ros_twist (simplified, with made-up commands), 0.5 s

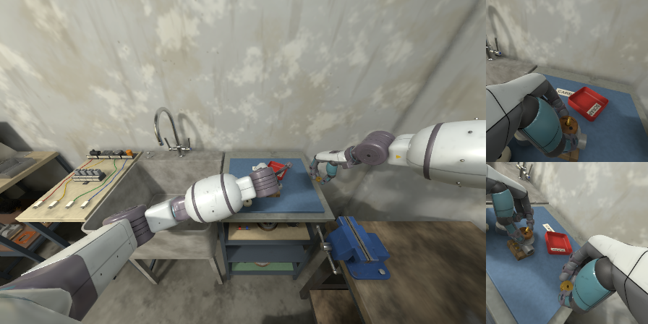R 734 -189 159, 0 1 -100, 79 61 0, 17, tips 21 40 153, 34 76 154, 9 79 154. L 725 7 111, 40 -44 -80, -73 -68 0, 20, tips 22 -30 153, 23 -87 154, 9 -54 88. Camera 163 20 654, 76 18 -62, 23 -97 0

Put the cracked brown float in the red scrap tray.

right_twist: {linear: {x: 0.000, y: 0.000, z: 0.000}, angular: {x: 0.00, y: 0.00, z: 0.00}}
right_gripper: {position: 0.002}
right_thumb: {thumb_x: 0.000, thumb_y: 0.000, thumb_z: 0.000}
right_index: {index_x: 0.000, index_y: 0.000, index_z: 0.000}
right_middle: {middle_x: 0.000, middle_y: 0.000, middle_z: 0.000}
left_twist: {linear: {x: 0.021, y: -0.001, z: 0.107}, angular: {x: 0.00, y: 0.00, z: -0.02}}
left_gripper: {position: 0.006}
left_thumb: {thumb_x: 0.000, thumb_y: -0.002, thumb_z: 0.000}
left_index: {index_x: 0.000, index_y: 0.000, index_z: 0.000}
left_middle: {middle_x: 0.000, middle_y: 0.001, middle_z: -0.013}
